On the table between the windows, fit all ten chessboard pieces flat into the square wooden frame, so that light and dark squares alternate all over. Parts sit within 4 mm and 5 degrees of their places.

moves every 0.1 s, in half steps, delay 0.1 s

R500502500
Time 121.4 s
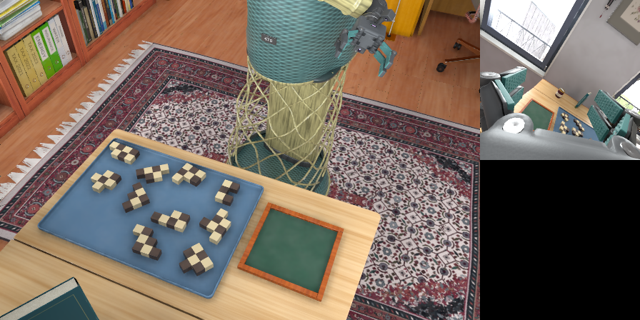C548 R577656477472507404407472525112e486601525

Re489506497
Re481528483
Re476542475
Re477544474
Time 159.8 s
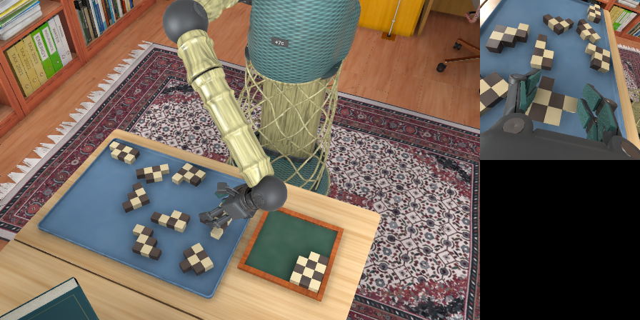C548 R485745425440574530545500589076e465644496

R521488488500468500500
R520492486500464500500
R520496486500462500500
R519496489500462500500
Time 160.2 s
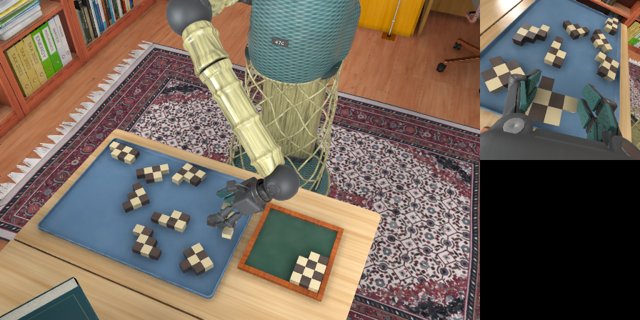C548 R489742422434574514520500598076e467639496

R518496487500462500500
R518498487500462500500
R521500488500462500500
R521500488499462498500
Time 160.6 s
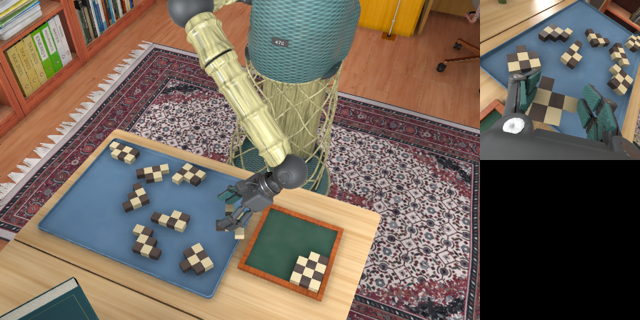C548 R493742419432573494491500600076e468634498

R521500488499464498500
R518500487500464500500
R520502486500462500500
R522502487500462500500
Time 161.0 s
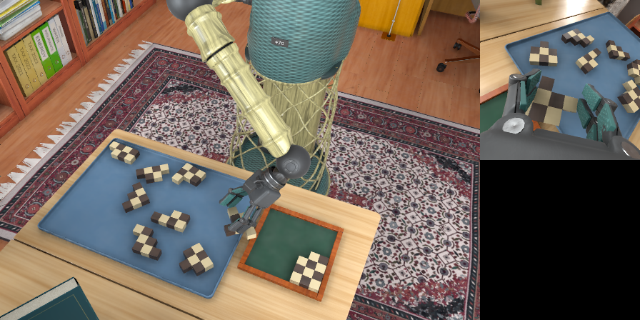C548 R498741416437573475463500593076e467630500

R522502489499462498500
R519502489499462498500
R518500487500462500500
R521500488502462499500
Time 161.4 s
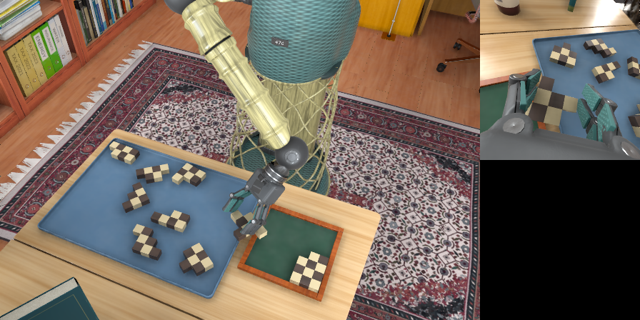C548 R502741413447573458438500578076e464627501

R522502487502462499500
R521502488499464498500
R521502488499462498500
R521502488500462500500
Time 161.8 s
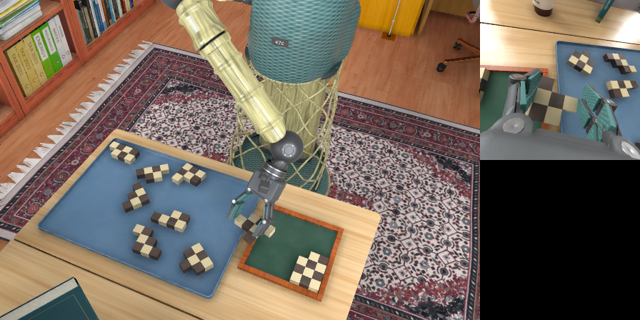C548 R507741410461574445418500557076e460625504

R522502489500462500500
R522502489499462498500
R521502488499462498500
R521502488500462500500
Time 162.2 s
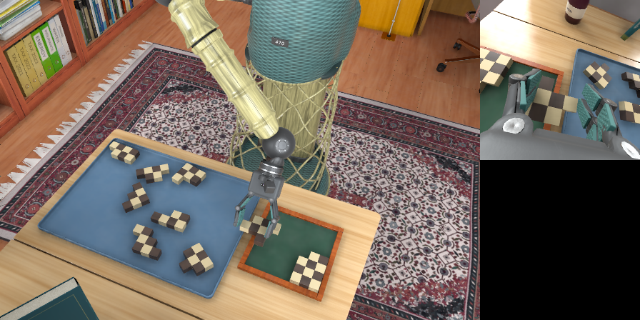C548 R512741407478573436405500532076e455624505

R522502489500462500500
R522502489501462497500
R522502489501462497500
R521502488500462500500
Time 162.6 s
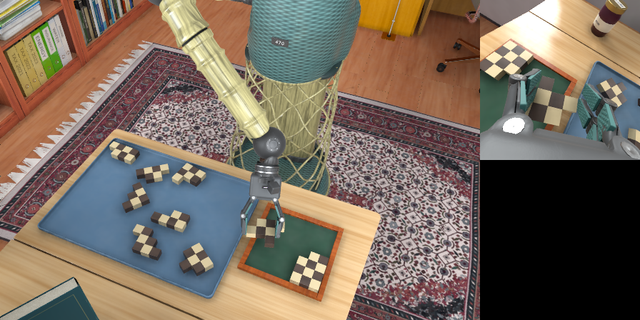C548 R516741405498574432400500503076e450625507

R521502488500462500500
R522500489499462498500
R522500489499462498500
R522502489502462499500
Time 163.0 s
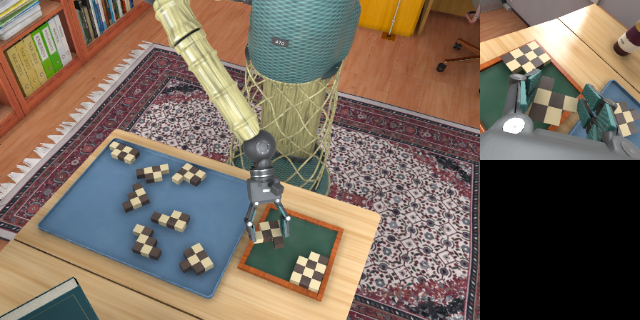C548 R521741402517573434403500474076e448625508

R522502489502462499500
R523502491500464500500
R520502490500462500500
R522502489500462500500
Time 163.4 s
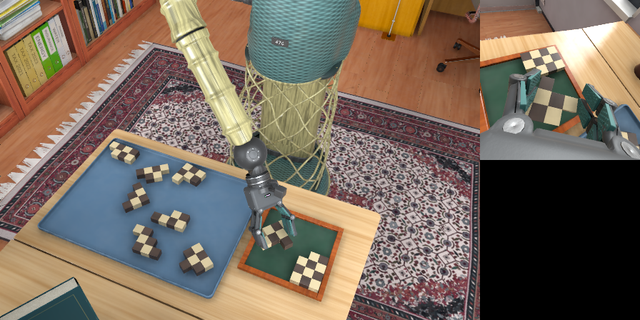C548 R526742400535574442415500448076e458619507

R522500489500462500500
R523500491500464500500
R520502490500464500500
R518504492500462500500
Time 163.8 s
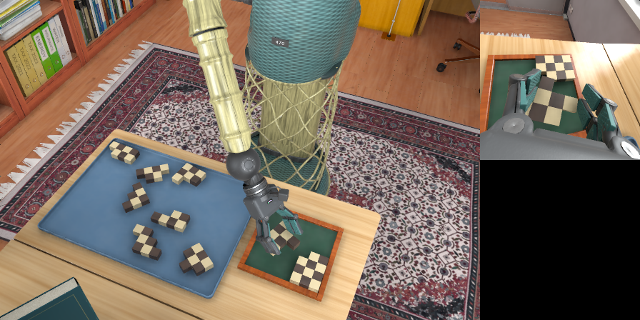C548 R530741398550573455433500426076e474617504

R520504490500464500500
R522504489500468500500
R522504489500474500500
R520506490500480500500
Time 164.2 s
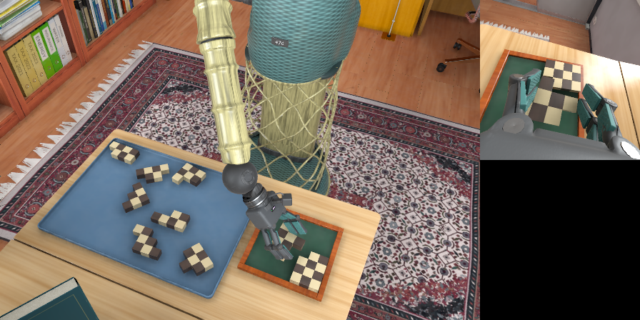C548 R535742395560574468453500412076e481622501

R520508490500486500500
R520510490500492500500
R510510494
R502510499
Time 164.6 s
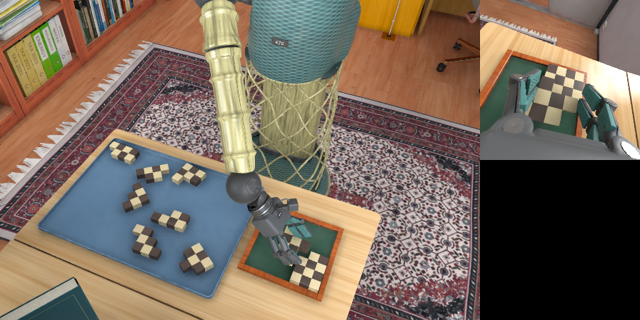C548 R539744393562574473460500408076e484626499

R500508500
R500508500
R500508500
R500506500
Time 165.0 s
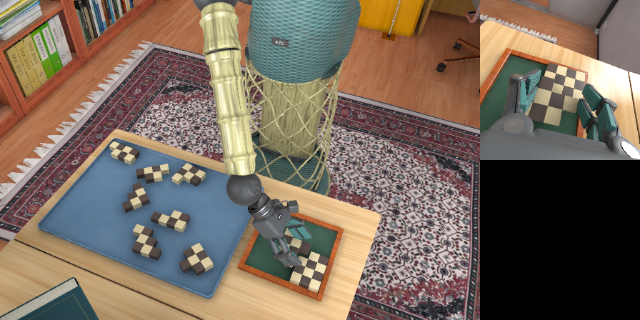C548 R538745393562574473460500409076e484627498

R500504500
hold
hold
R500502500
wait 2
R504506502500498500500
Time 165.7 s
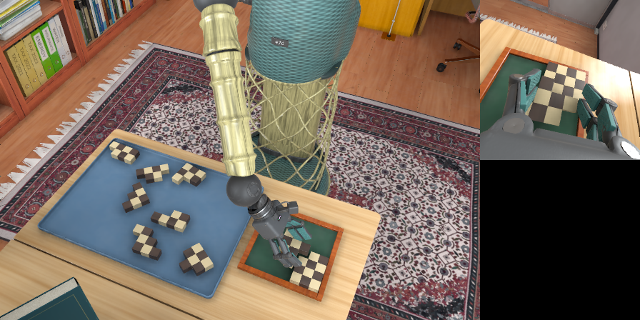C548 R538746393562574473460500409076e484627498

R505512504
R504514502497498499500
R500512500
R500512500500500500500
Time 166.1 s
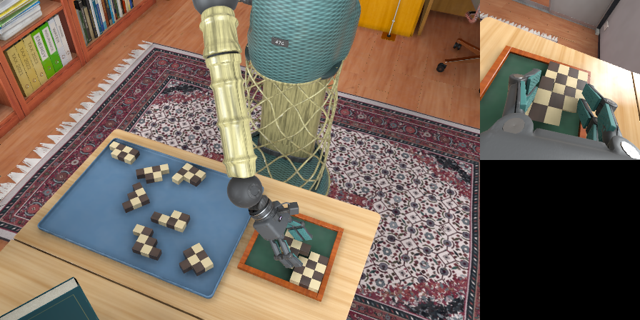C548 R539748394562573473461499408076e483629497

R500514500
R502514499
R503514498
R503518498
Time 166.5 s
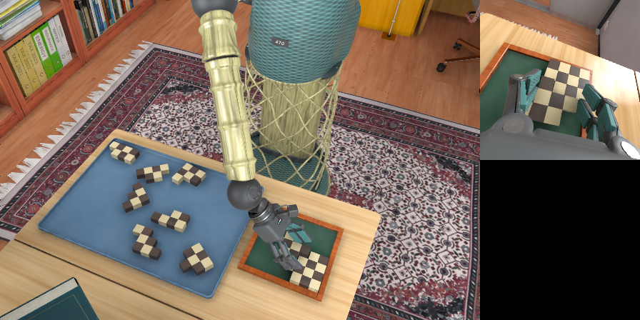C548 R539750393562573473461499408076e483631496

R502520499
R502514499
R502506499
hold
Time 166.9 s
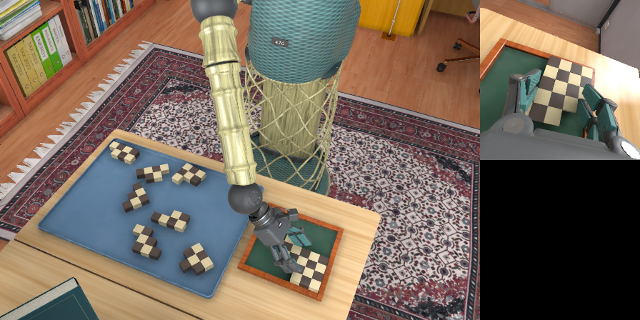C548 R540753393562573473461499408076e483633496

hold
hold
R503502501500500500510
R503502501500500500509
hold
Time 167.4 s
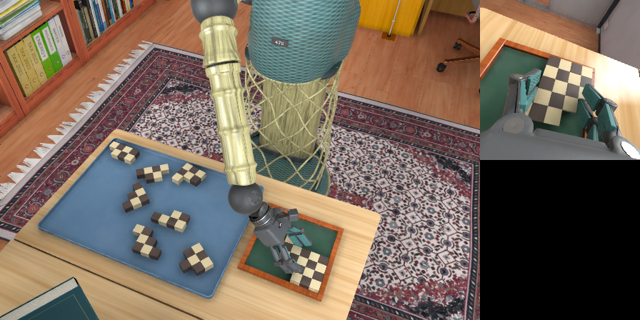C548 R540753393562574473460499408080e483633496

hold
R498496501
R500484500
R497466502500502500482
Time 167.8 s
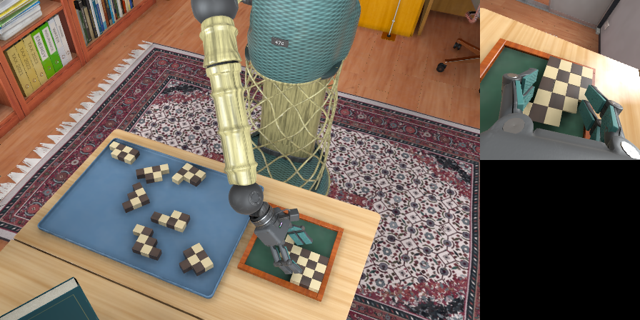C548 R540752393562574473461499408085e483632496

R491450508500504500500
R475446517500512500500
R458456527500522500500
R447472536500530500500
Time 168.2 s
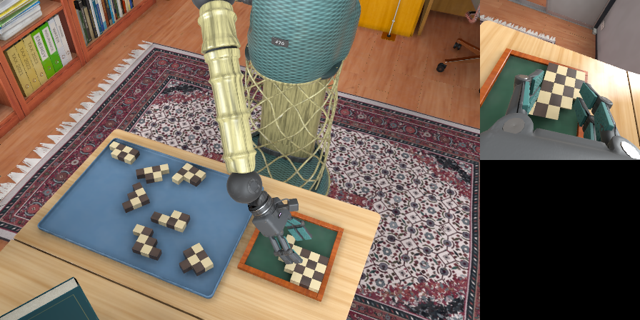C548 R536742396560574468454499411067e479620502

R445486537502534499500
R447496536502536499500
R449500535501538502500
R449502535501538502500
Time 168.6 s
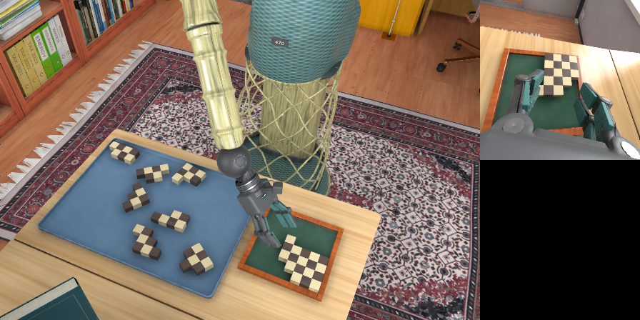C548 R524739404550573454432499426067e463612509

R448504538500538500500
R446506539500536500500
R444504538502536499500e376542541
R447502536502538499500e404536538
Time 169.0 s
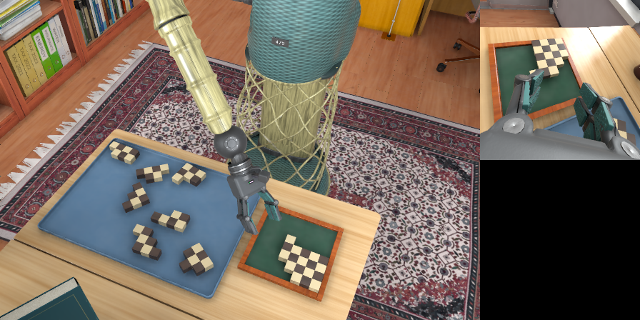C548 R512739412534574442414500449067e433621517

R451502536501538502500
R450502537501536502500
R447502536500536500500
R447504536500538500500
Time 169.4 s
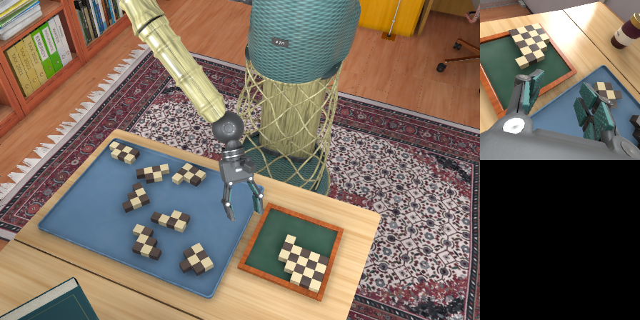C548 R501738420517574435403500475067e418628524

R448504538500538500500
R450502537500538500500
R449502535501538502500
R448502538501538502500
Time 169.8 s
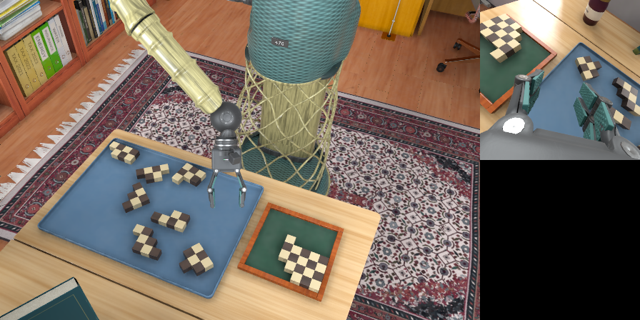C548 R489738429498574433400500504067e412631529

R448502538501538502500
R448504538501538502500
R448504538501538502500
R447502536500538500500
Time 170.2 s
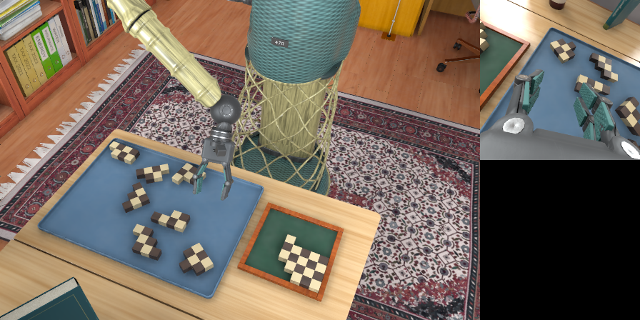C548 R477739437478574436405500532067e409630532

R447502536502538499500
R448502538503538501500
R448504538501538502500
R448504538501538502500e497482514
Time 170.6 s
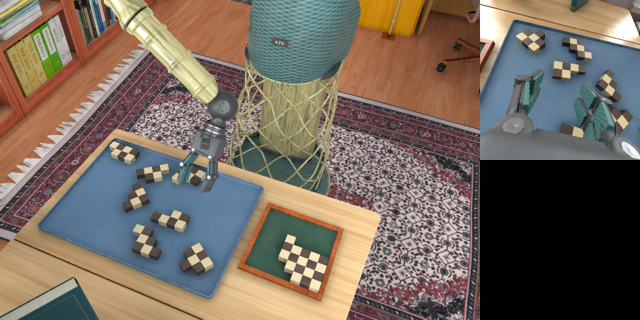C548 R466738446462575445418501558067e406630534

R448502538503538501500
R448502538503538501500
R446504539502538499500
R446504539500540500500
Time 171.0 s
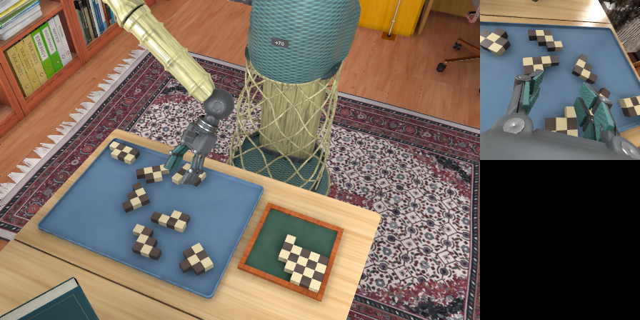C548 R454738454448575458438500578067e404630537

R448504538501540502500
R449506540503536501500
R447510541502532499500
R450518537500528500500
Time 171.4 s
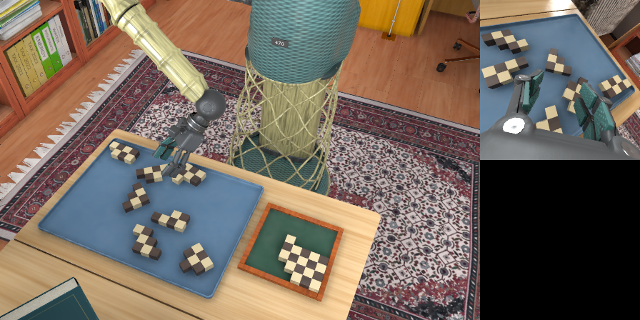C548 R442739463439575475462500592067e400631541

R458528532501520502500
R471532522501510502500
R486528511500504500500
R495520503500502500500
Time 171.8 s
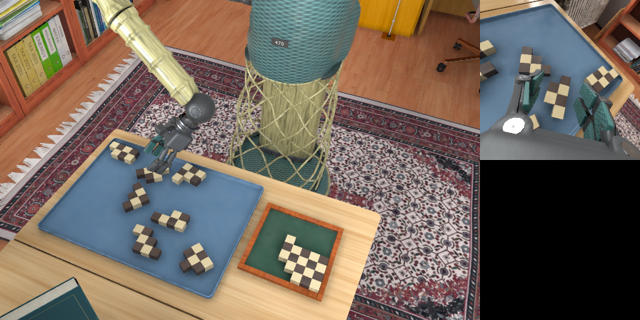C548 R434745469436575482474500596067e397634543

hold
hold
hold
hold
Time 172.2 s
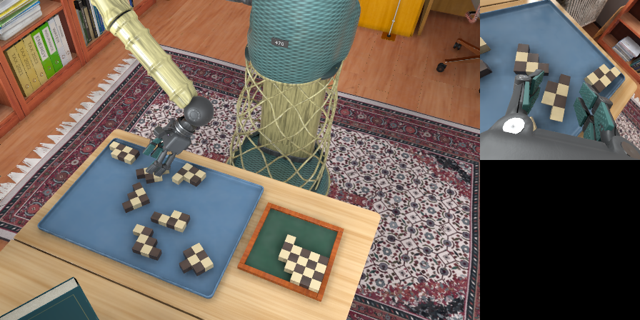C548 R434746469436575483474500597067e397635543

hold
R499514498
R496524498
R497530499
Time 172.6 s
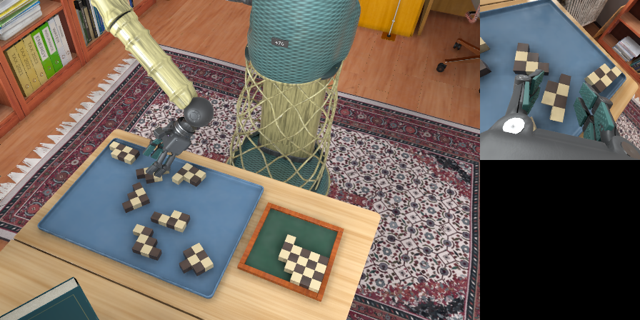C548 R433749469436575483474500597067e397636542

R500528500
R503520501
R502512499
R502508499
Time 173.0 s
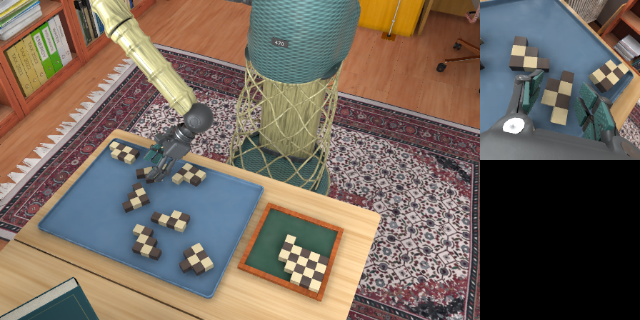C548 R433753469436575483474500597067e397639540

hold
R501502502
R501502502500500500460
R500502500500500500460
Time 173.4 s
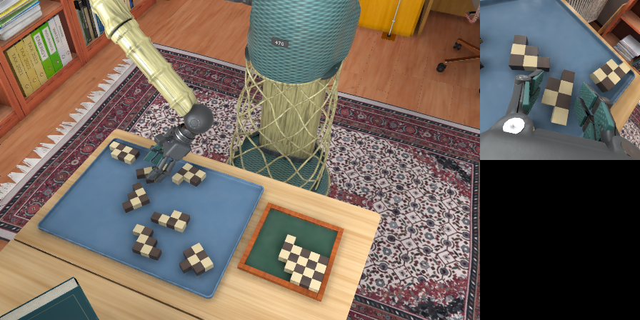C548 R433753469436575483474500597064e397639540

R500502500500500500460
R500502500500500500490
R502500499500500500490
R502488499500500500490
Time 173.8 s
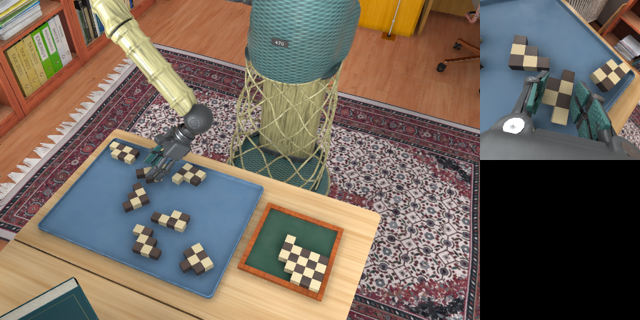C548 R433753469436575483474500597050e397639540

R502476499
R503462498500498500500
R511452491500496500500
R527458475500490500500
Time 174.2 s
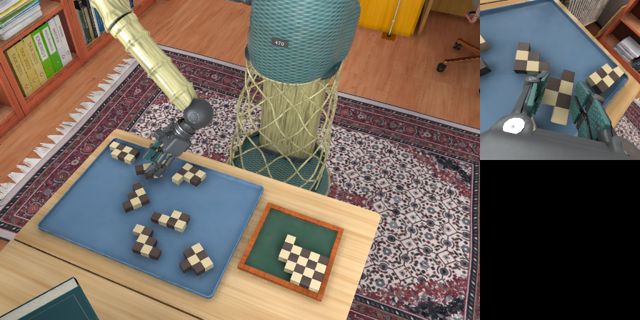C548 R435745468437575482473500596050e397634542

R542472461500480500500
R546486456501470502500
R547494458500464500500
R544500460499462498500
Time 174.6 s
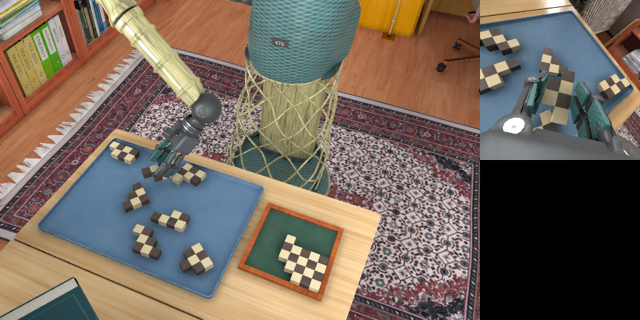C548 R444741459441575470454500589050e402631539

R544502460499462498500
R544502460500462500500
R544502460500460500500
R544502460499460498500
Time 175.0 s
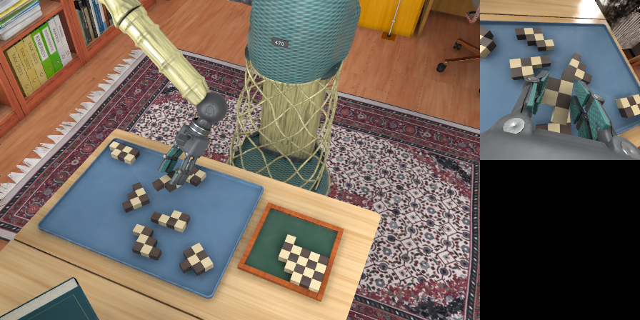C548 R454741450452575455430499572050e404630537

R543502463499462498500
R545502462499462498500
R545502462499462498500
R545502462500462500500
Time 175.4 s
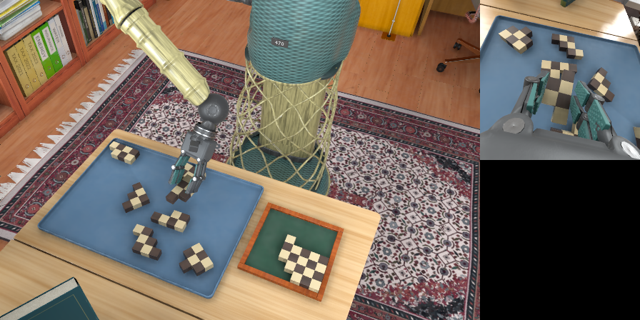C548 R463741442468575443413500549050e405630536

R545502462500460500500
R544502460499460498500
R544502460499462498500
R545502462499462498500
